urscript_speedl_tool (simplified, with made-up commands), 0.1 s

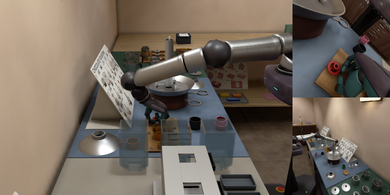R 42 638 1216, 0 100 0, 99 0 11, 5, tips 18 32 107, 18 60 108, 7 44 66, -10 41 59, -21 40 54. Base. Camera 642, 0 39 92, 100 1 0

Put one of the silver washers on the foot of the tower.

speedl(in_tool([-0.008, -0.001, -0.019, 0.00, 0.00, 0.00]), a=5)
rq_move(255)
set_thumb([0.000, 0.000, 0.000])
set_index([0.000, 0.000, 0.000])
set_middle([0.000, 0.010, -0.015])
set_ring([0.001, 0.006, -0.017])
set_little([-0.004, 0.010, -0.006])
set_base([0.000, 0.000, 0.00])
